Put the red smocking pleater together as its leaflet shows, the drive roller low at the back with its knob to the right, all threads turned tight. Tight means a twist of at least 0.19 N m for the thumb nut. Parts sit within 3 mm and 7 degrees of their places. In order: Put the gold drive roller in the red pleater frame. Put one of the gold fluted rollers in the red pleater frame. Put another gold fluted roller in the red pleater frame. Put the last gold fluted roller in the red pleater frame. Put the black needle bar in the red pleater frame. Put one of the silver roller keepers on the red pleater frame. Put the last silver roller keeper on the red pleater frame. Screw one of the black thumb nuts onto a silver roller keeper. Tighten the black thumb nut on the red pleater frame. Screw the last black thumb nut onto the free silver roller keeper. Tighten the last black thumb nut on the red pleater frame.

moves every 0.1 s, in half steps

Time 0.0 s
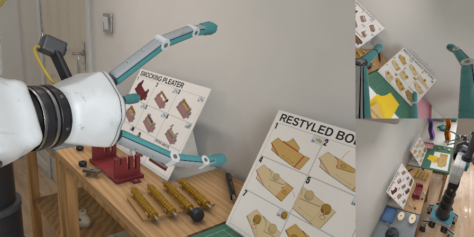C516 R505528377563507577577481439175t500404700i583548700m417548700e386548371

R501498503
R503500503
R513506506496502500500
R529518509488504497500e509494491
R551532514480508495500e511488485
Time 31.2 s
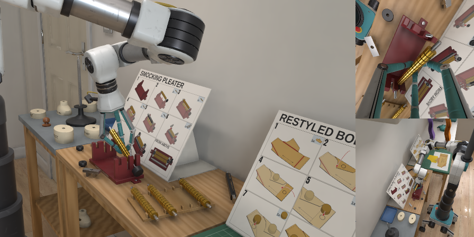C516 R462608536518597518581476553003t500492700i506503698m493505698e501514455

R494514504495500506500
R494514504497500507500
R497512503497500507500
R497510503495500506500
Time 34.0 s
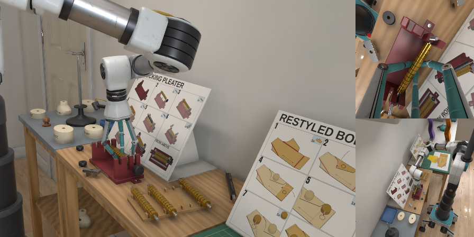C516 R461617537504599509583491555008t500491701i508506698m491507698e499518456

Rt500489499i509504500m491504500
Rt500483498i516507500m483507500
Rt500480497i519508500m479509500
R500498500t500492500i511505501m490505501
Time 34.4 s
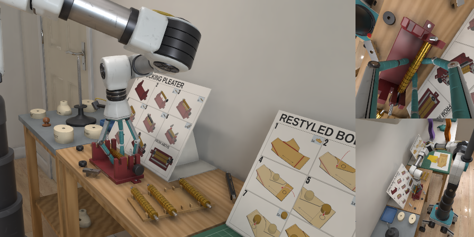C516 R461616537504599509583491555044t500473699i524514699m474515699e499518456

Rt500500501i501500501m500500501
Rt500504501i495498501m506497501
Ri495498500m506497500
Rt500501500
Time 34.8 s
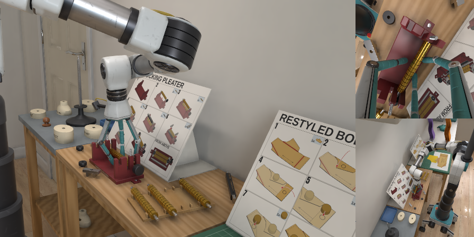C516 R461617537504599509583491555042t500473700i524514700m476514700e499518456

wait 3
R499498502
R499496502
hold
R499494502
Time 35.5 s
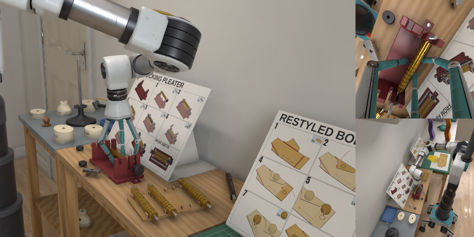C516 R462616537504599509583491555040t500473700i523514700m477513699e499518456

R499494502
R499492502
R497490501
R498480499501500498500
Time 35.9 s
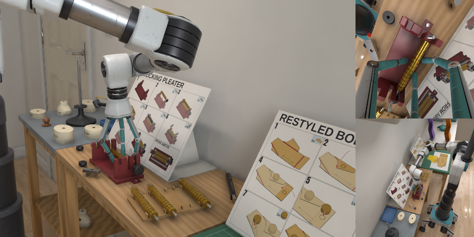C516 R462615537504599509583491555040t500473700i523514700m477513699e500517456

R496466498504500495500
R498448490509502491500
R502436477517504481500
R508434458524504476500
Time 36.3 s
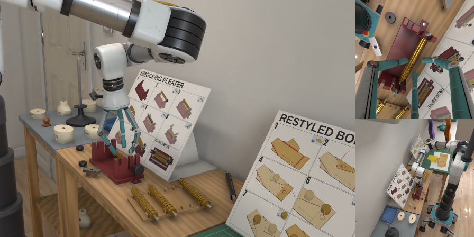C516 R463606535512598516583481553040t500473700i523514700m477513699e502513453

R512438440530504474500
R521446421530506474500
R526456404528506473500
R529468394523506478500
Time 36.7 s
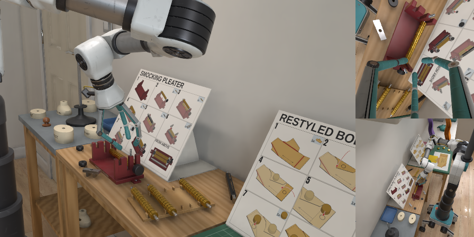C516 R469596521528590533579459545040t500473700i523514700m477513699e504508435

R529478388518506484500
R532488387510508493500
R536496389499508502500
R537504391489508510500
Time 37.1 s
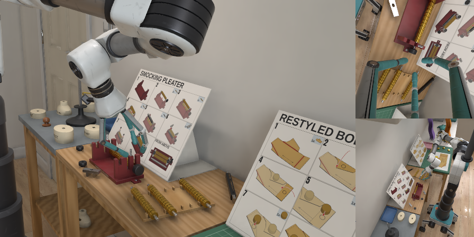C516 R476594501532587537580454539040t500473700i523514700m477513699e501503408

R537510394481506518500
R536518402474506523500
R533522414470506526500
R530526426470506528500
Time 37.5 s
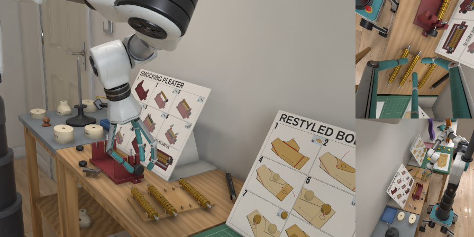C516 R482599482521595521587472541040t500473700i523514700m477513699e495495391

R528530438469504530500e494476484
R522536451470504526500
R517540468475502521500
R510534483482502516500
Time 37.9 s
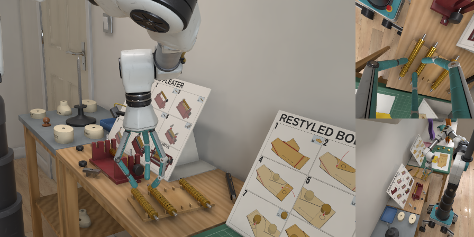C516 R485606472506600504590493543040t500473700i523514700m477513699e495493391

hold
hold
R496500500
hold
